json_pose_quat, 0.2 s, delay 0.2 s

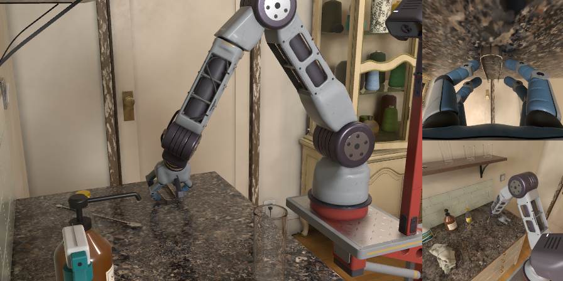R 739 -182 28, -1 -67 -75, 100 -1 -1, 43, tips 18 -30 146, 18 30 146, -18 30 146, -18 -30 146. Base. Camera 1049 993 508, -34 -90 -27, -93 36 -1
{"arm": {"position": [0.739, -0.182, 0.028], "rotation": [0.249, 0.663, 0.659, -0.255], "gripper": 0.043, "thumb": [0.018, -0.030, 0.146], "index": [0.018, 0.030, 0.146], "middle": [-0.018, 0.030, 0.146], "ring": [-0.018, -0.030, 0.146]}, "base": [0.000, 0.000, 0.000]}

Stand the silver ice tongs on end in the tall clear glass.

{"arm": {"position": [0.738, -0.184, 0.022], "rotation": [0.249, 0.662, 0.659, -0.255], "gripper": 0.044, "thumb": [0.018, -0.029, 0.147], "index": [0.018, 0.029, 0.146], "middle": [-0.018, 0.029, 0.146], "ring": [-0.018, -0.029, 0.146]}}
